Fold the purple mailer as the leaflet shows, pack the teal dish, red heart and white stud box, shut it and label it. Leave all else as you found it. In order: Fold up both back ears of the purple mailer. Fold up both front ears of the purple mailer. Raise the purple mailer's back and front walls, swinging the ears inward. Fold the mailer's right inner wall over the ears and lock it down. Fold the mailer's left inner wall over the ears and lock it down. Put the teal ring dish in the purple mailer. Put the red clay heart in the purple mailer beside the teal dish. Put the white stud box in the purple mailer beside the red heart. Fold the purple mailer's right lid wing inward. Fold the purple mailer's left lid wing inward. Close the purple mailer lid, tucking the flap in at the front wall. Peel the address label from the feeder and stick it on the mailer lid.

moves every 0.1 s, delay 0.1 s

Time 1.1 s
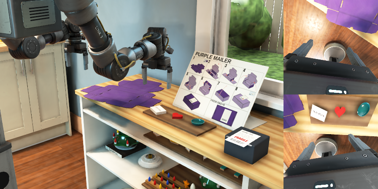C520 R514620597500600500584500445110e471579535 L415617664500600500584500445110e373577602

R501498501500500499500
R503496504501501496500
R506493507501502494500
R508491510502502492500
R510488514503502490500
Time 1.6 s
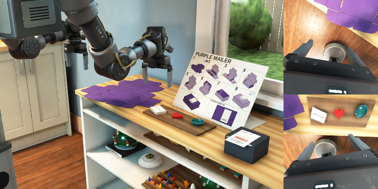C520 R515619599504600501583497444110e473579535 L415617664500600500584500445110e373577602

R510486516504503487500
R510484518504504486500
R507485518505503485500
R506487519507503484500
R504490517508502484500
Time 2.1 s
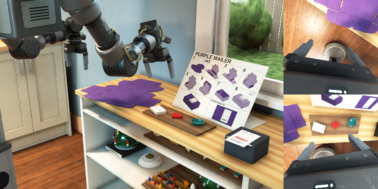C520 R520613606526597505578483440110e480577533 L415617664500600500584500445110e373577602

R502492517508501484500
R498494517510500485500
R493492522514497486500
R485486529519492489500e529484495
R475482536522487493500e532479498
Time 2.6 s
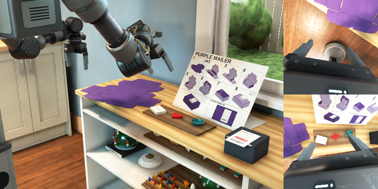C520 R520609615550584519571472435110e492573529 L415617664500600500584500445110e373577602

R464483535523483498500e533475498
R454491525520480503500e532475496
R450502510514479507500e532475493
R450514494508479511500e530475492
R453524479502481514500e528475491
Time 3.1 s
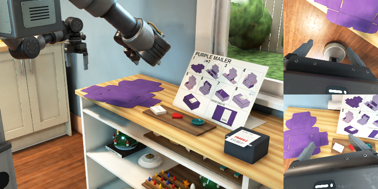C520 R503603629543570557585489449110e508562527 L415617664500600500584500445110e373577602

R458530465497484516500e527475489
R464534453492487517500e525476489
R472535445488490517500e522477489
R479533442486493515500e519479489
R484530441485496514500e516480490
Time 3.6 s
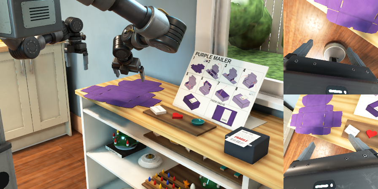C520 R483618612510579560595511471110e520550521 L415617664500600500584500445110e373577602

R488526443485498512500e514483491
R492520449486499510500e512485492
R495514458489500508500e508489494
R497510468491500506500e507491495
R497506479494500504500e504494498
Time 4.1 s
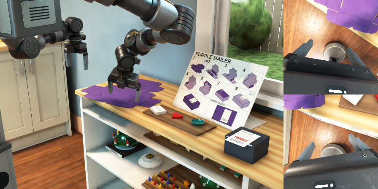C520 R478629586491590542593523470110e526543516 L415617664500600500584500445110e373577602

R499503489
R499501496
hold
hold
hold
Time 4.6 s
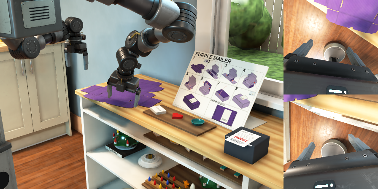C520 R477631580488592537592524469110e528541515 L415617664500600500584500445110e373577602

hold
L500498502501499500500
L499495507504498500500
L498491513509496501500
L497487519514494501500
L497483523517492500500
L499478526520491498500e478500513
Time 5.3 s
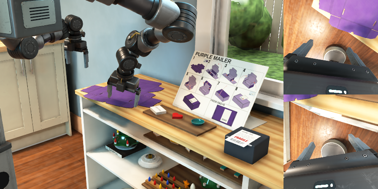C520 R477631581488592537592524469110e528541515 L415614669499599510586506450110e370578604

L502475524523491497500e475499514
L506474519524492494500e470499515
L509476511524494492500e465499515
L512480501522496489500e462498515
L514487489519499487500e459496516
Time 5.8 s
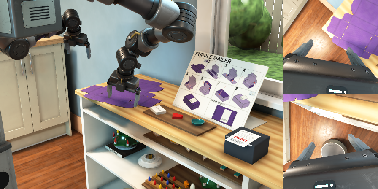C520 R477631581488592537592524469110e528541515 L417603679503589546593515467110e357577611

L514497476514502485500e457495514
L511508463508505485500e456493513
L505519451502507485500e455491511
L496528441496507487500e455490510
L485536435490507489500e456489508
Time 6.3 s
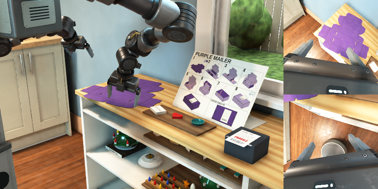C520 R477631581488592537592524469110e528541515 L422603666524574562594499465110e336574619

L475540431486506492500e459488506
L465541430483504495500e461488504
L459539432481502498500e465487503
L455535437481500501500e469487502
L455529443482499502500e473488501
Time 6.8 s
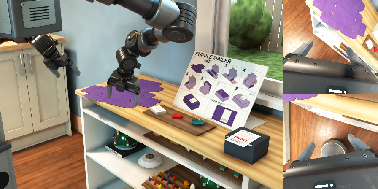C520 R477631581488592537592524469110e528541515 L408621633537582543590480461110e316568623

L459522452485498503500e478489501
L466516463488498503500e484491501
L477510475491499502500e490493501
L488506487e495496500
L495502496498500501500e499499501
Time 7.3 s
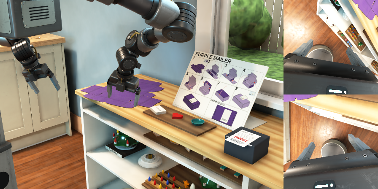C520 R477631581488592537592524469110e528541515 L389631612533592523592476468110e306563624

Le502500501
L501500500
hold
hold
B500500505
